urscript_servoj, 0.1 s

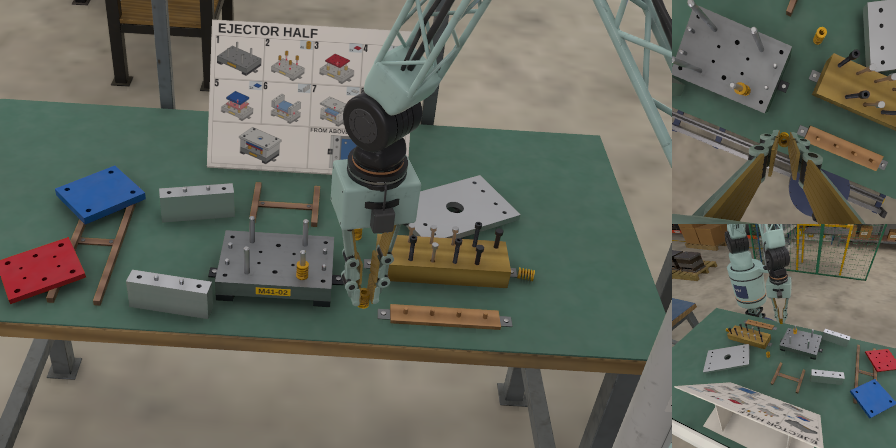R joints -50 37 121 0 22 35, 450 497 79, 1 0 -100, 26 -97 0, 19. Torso joints 163. Base. Camera -619 559 1069, 78 -1 -63, 3 -100 5
servoj([-0.8699, 0.6441, 2.1036, -0.0018, 0.3870, 0.6111])
rq_move(228)
set_torso([0.163])
set_base([0.000, 0.000, 0.0000])

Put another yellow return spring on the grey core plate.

servoj([-0.8564, 0.6446, 2.0068, 0.0003, 0.4903, 0.5960])
rq_move(234)
